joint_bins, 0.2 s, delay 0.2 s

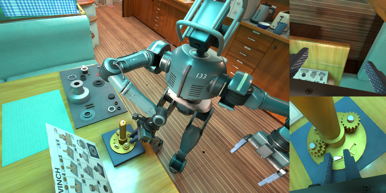R joints 99 9 -120 114 -109 92 155, 398 -93 58, 39 -43 -81, -75 -66 0, 23. L joints 90 100 -64 131 107 -89 4, 317 358 253, 29 -18 -94, 50 86 -1, 110. Torso joints 281. Base. Camera 751 174 772, -62 -39 -68, -60 80 9

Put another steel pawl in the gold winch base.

134 123 138 132 139 136 131 53 128 128 128 128 128 128 128 255 128 128 128 128
